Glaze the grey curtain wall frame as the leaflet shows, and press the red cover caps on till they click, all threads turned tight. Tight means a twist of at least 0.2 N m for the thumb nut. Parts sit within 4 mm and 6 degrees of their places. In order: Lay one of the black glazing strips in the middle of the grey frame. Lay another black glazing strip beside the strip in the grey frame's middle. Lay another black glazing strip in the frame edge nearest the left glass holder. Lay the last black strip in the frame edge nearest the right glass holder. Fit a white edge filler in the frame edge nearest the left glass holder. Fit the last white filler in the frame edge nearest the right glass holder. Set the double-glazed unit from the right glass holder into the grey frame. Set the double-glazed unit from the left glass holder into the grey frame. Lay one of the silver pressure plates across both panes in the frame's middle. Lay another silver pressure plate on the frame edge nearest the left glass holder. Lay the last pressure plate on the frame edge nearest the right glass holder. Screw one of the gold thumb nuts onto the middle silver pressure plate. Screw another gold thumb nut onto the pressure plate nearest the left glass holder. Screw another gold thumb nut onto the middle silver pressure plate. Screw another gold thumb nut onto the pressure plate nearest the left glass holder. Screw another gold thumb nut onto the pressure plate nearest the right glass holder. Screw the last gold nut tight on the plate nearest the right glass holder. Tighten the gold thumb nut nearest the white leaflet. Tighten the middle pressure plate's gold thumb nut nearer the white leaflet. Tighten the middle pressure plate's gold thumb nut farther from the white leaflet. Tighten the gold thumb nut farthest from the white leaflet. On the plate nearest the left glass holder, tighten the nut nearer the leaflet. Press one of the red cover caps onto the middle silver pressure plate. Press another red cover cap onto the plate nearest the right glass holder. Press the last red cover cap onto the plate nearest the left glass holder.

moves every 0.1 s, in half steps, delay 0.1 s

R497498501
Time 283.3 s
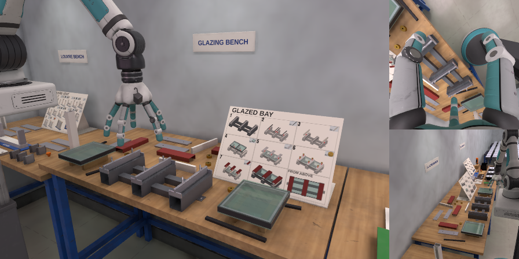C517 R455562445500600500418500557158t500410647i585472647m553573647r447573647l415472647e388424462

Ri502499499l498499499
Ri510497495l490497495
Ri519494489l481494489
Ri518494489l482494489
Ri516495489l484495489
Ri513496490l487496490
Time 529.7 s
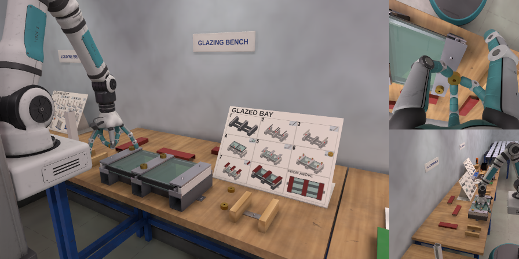C517 R416596503500600501464499593020t500483632i589471645m511515632r489514632l410471645e399452444

R501502489497504501500
hold
hold
hold
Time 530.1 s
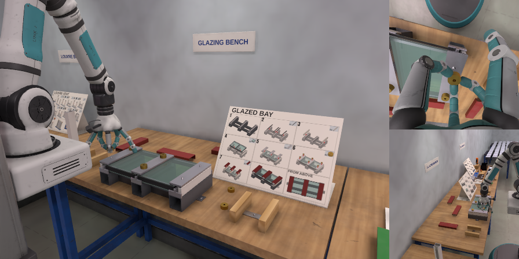C517 R416597499500600500470500595020t500483632i589471645m511515632r489514632l410471645e399451443

R504502497
R504506497
R504510497
R501510498
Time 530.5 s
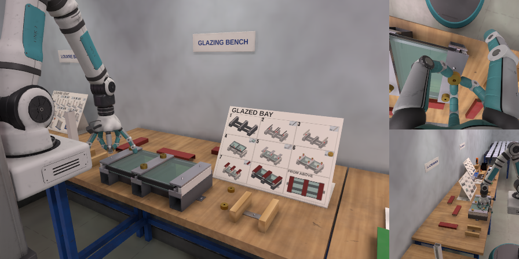C517 R416598499500600500470500595020t500483632i589471645m511515632r489514632l410471645e399452443

R501508498
R501508498
R502508496
R502510496
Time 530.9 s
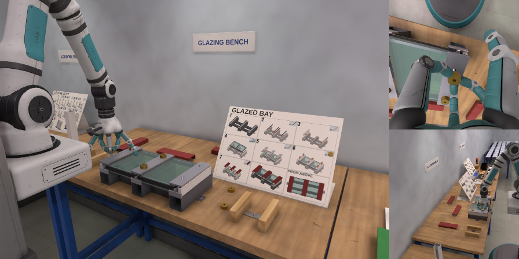C517 R416600499500600500470500595020t500483632i589471645m511515632r489514632l410471645e400452446

R500510496
R499508497
R501508498
R501508498
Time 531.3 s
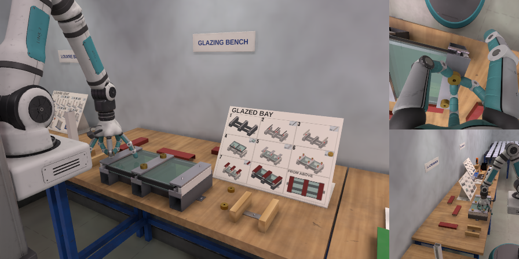C517 R416603498500600500470500595020t500483632i589471645m511515632r489514632l410471645e400453448

R502510496
R502508496
R501496498
Rr504497498l501500501
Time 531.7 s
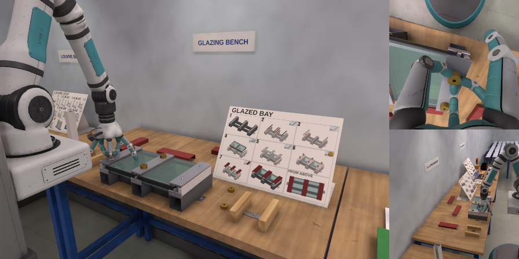C517 R416605498500600500470500595020t500483632i589471645m511515632r489514631l410471645e401454450

hold
hold
hold
hold
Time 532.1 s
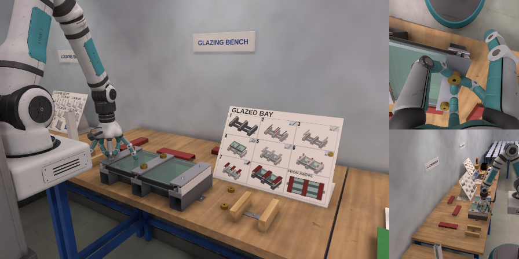C517 R416604499500600500470500595020t500483632i589471645m511515632r489515632l410471645e401454449

R500498500
R499500502
R498500499
hold
R497500496
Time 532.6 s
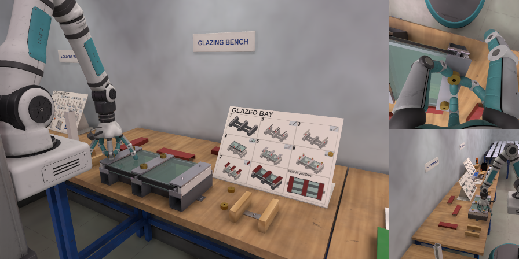C517 R416604499500600500470500595020t500482632i589471645m511514632r489514632l411471646e401454449

R500500496
R503500495
R503500495
R504500497
R504500500
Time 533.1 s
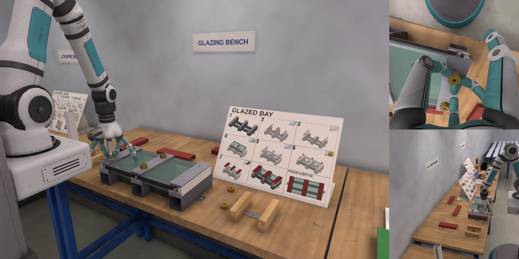C517 R416605498500600500470500595020t500483632i589471645m511515632r489515632l411471646e401454449

R502500501
R502500501
R499500502
R497502501
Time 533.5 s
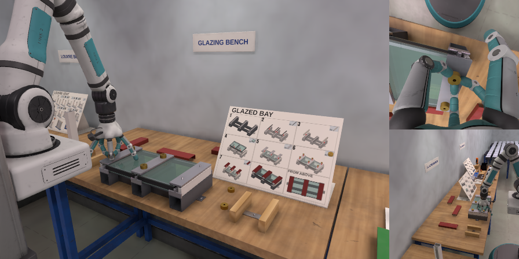C517 R416605499500600500470500595020t500483632i589471645m512515632r490515632l411471646e401454450

hold
R501500498
hold
hold
R501500498502500501500t500504498m498498499r502498499
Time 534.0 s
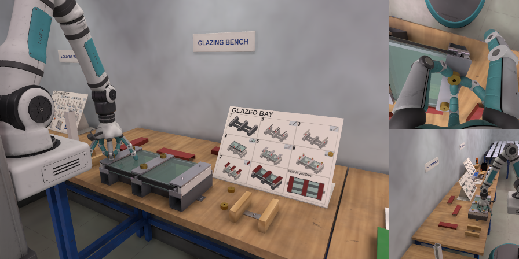C517 R416605499500600500470500595020t500482632i589471645m512515632r490514632l411471645e401454450

Rt500501500m500499500r500499500
R502500501t500499500m500501500r500501500
R503500504m501501500r500501500
R504500506t500499500r499501500
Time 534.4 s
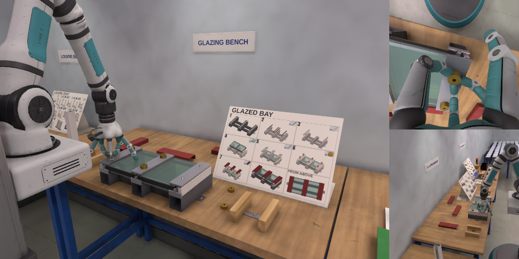C517 R416605499500600500470500595022t500481633i589471645m512515632r489515632l411470645e401454450

R503500508t500499500i502499499m501502500r499502500l498500499
R497500510t500496499i503499499m502504500r497504500l496499498
R487500513t500496499m502503500
R460500523t500498498
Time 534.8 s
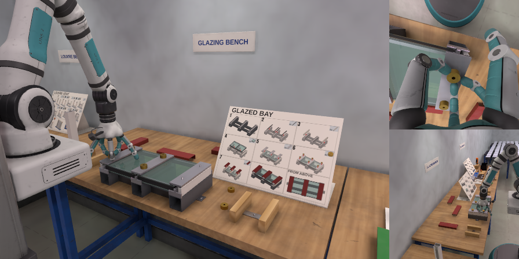C517 R416605500500600500470500595029t500475633i591470644m514518632r488517632l409470644e401454451

R441500533l499500500
R459500551t500506497
R497500556t500506497l501500500
R545498536t500502500i510497494l492497494
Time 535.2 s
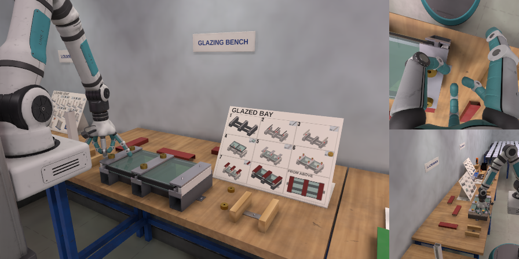C517 R407605509500600500470500595032t500475632i592470644m515519632r486519632l407469644e398455454

R580498506i512496493l491497494
R579502463t500495504i510497494l489497493
R546506429t500493505l494499496
R493500443i505499497m500501500l495499496
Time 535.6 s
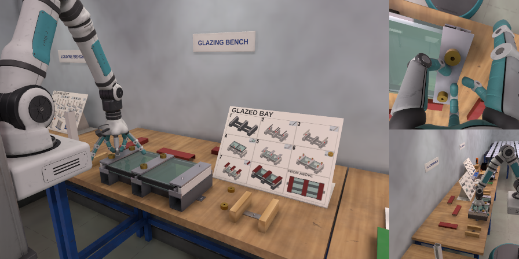C517 R420605507500600500471500596031t500477632i602467638m515519632r486519632l398466638e403457456

R453498472t500499500i507498495l494498495
R434498503i507497494r499501500l493498494
R432498524i505498496l494498495
R457500550t500508497i503499497
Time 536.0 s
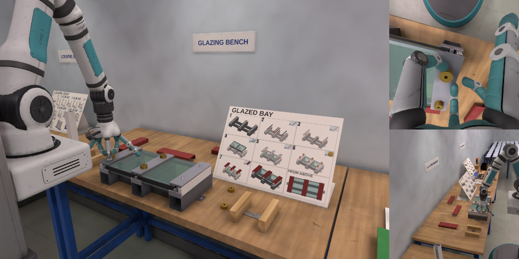C517 R411605502500600500470500595037t500469635i609465633m515519632r486519632l391465632e400455452

R497500556t500507497
R547500536t500502499l499500499
R580498506t500500501l499500499
R579502463t500494504
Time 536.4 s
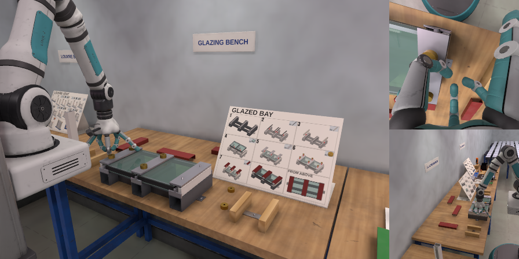C517 R412604513501600500471500596028t500482628i611464630m515520632r485520632l389464630e399457457

R544504430t500492505
R493498443i501500499
R454498471t500499500l499500500
R434500503
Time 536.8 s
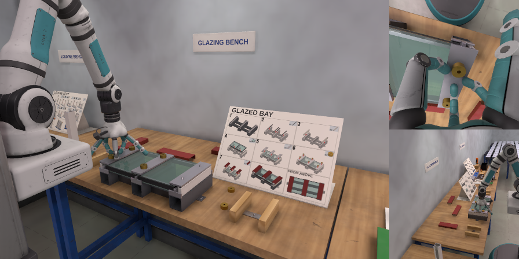C517 R418605502500600501470499595034t500474633i612464630m515520632r485520632l388464630e403455452

R432500524t500504498
R457500550
R498500557t500506497
R547498536t500501499
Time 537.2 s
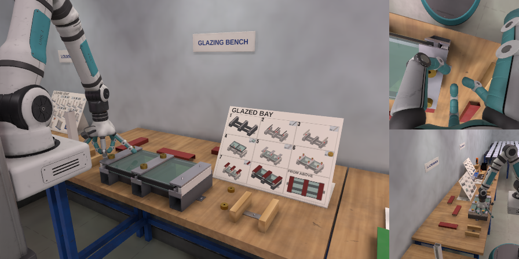C517 R407605508500600500470500595033t500475632i613464629m515520632r485520632l387464629e398456454

R578498505t500500501
R578502460t500494504
R546504429t500492505
R494498444
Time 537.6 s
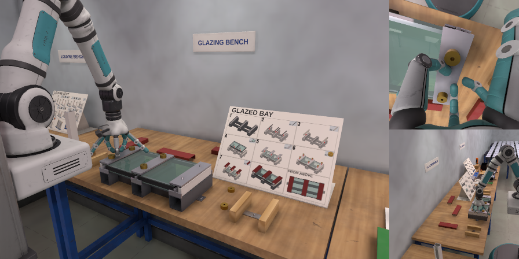C517 R420605507499600500470500596032t500477632i613464629m515520632r485520632l387464629e403457456

R453498472t500499500
R432500502
R432500524t500504498
R457500550
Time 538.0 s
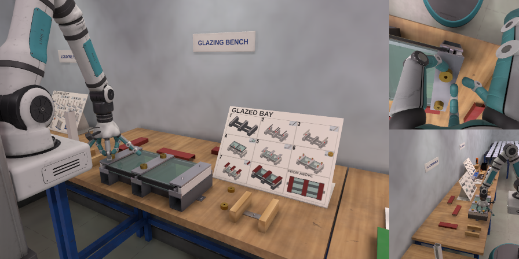C517 R411605502500600500470500595037t500470635i613464629m515520632r485520632l387464629e400455452

R497500556t500506498
R547500536t500501499
R581498504t500500501
R578500460t500494503
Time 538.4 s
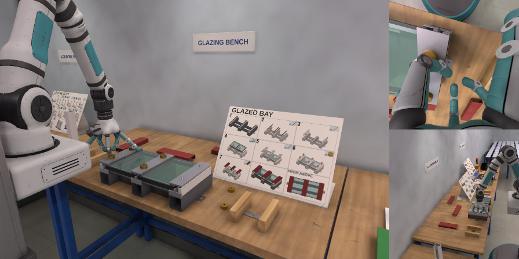C517 R412605513501600500471500596029t500482629i613464629m515520632r485520632l387464629e399457457

R544504430t500492504
R493500443t500497501
R453498472
R434498503t500501500
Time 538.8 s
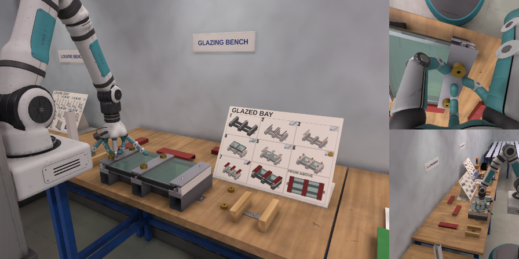C517 R418605502500600501470499595034t500474633i613464629m515520632r485520632l387464629e403455452

R432498524
R457500550t500507497
R498500559t500506498
R547500536t500501499
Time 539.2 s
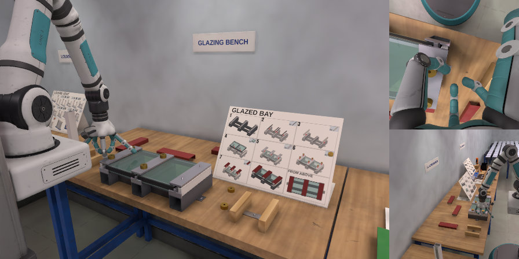C517 R407605508500600500470500595033t500475632i613464629m515520632r485520632l387464629e398456454

R579498503
R576500459t500494503
R544504430t500492504
R493500443t500497502
